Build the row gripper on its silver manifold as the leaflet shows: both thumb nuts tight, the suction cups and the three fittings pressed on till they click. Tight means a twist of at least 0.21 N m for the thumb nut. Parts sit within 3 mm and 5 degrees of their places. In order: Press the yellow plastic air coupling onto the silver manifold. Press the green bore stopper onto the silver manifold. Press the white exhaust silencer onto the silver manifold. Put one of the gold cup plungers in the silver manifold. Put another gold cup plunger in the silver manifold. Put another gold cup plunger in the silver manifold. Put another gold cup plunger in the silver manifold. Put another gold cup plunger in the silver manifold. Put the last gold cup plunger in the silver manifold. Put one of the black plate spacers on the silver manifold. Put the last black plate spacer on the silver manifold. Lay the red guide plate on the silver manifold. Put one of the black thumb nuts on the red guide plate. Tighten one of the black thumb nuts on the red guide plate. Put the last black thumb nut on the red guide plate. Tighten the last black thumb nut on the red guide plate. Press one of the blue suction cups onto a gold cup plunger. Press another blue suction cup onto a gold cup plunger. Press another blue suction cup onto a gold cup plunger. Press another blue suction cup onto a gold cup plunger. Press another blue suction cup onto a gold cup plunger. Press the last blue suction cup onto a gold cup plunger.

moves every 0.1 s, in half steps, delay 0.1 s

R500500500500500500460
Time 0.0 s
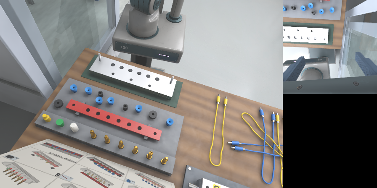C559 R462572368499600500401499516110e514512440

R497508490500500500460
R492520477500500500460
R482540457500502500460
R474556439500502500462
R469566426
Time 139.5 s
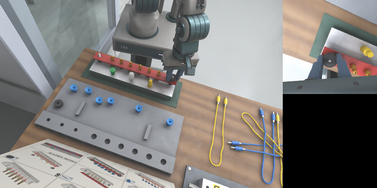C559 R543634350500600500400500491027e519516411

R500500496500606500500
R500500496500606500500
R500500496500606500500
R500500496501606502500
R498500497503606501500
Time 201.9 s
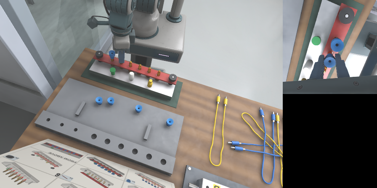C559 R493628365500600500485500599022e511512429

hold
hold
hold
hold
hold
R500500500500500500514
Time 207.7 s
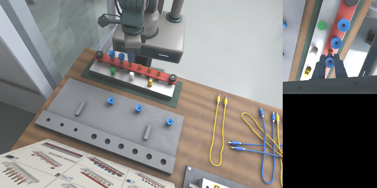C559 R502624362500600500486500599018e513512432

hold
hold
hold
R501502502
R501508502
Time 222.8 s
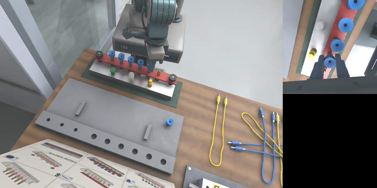C559 R521628356500600499486501599022e515513424

hold
hold
hold
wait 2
R501500497500500500514
hold
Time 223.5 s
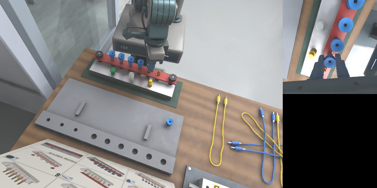C559 R521628356500600500486500599022e515513424

hold
hold
R499496503
R500482500
R501466497
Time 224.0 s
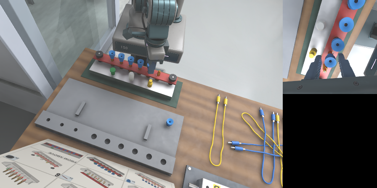C559 R521627356500600500486500599036e515513424

R509454476
R520454450498500501500
R531482425
R537514412
R538534405
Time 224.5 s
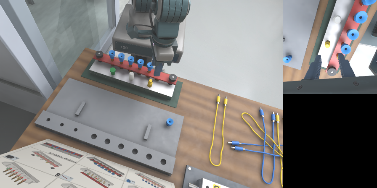C559 R526619344500600499486501599036e515513421

R538540405
R536540406
R536540406
R535540411
R532540419
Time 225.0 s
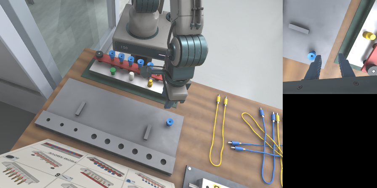C559 R535630319500600500486500599036e519522395

R524536440
R514532464
R505518485
hold
hold
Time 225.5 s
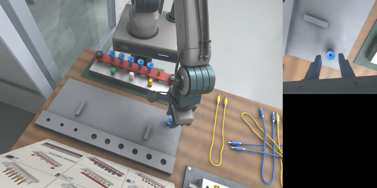C559 R540637308500600500486500599036e523531381

hold
R499516503500502500500
R499532503
R501538502
R500532500
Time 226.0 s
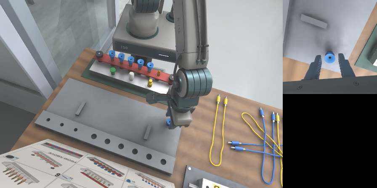C559 R540642309500600499487501599036e523532380

R498518501
hold
hold
R500500500500500500473
hold
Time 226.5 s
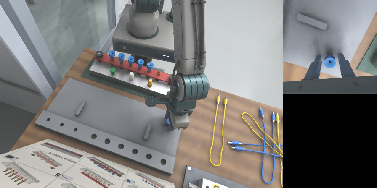C559 R540645309500600499487501599036e523533378

hold
hold
hold
hold
R500484500
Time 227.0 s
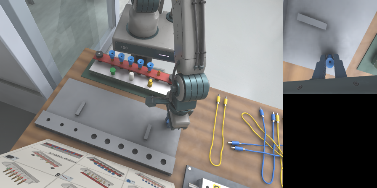C559 R540645309500600499487501599016e524533378

R499464503500500500493
R497444518
R491434537
R485440559
R481454580
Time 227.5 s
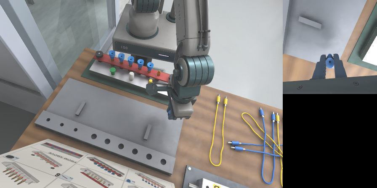C559 R539633314500600499487501599015e522528385

R480466590
R479474593
R478478595
R477480593
R479482588
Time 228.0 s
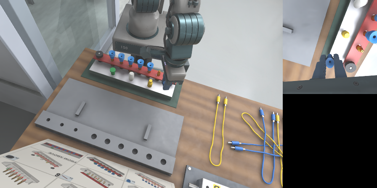C559 R533625338500600499487501599015e519517407

R483488579
R489500557
R492508534
R496508514
hold
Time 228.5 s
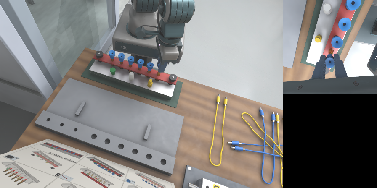C559 R530624353500600499487501599017e516513423

hold
R500500500
hold
R498504501
R498510501502500499500
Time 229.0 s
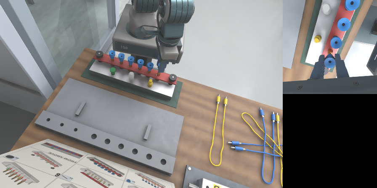C559 R530624354500600499487501599021e516513424

R498512501
R500512500
R500510500500498500500
R500512500
R499512498
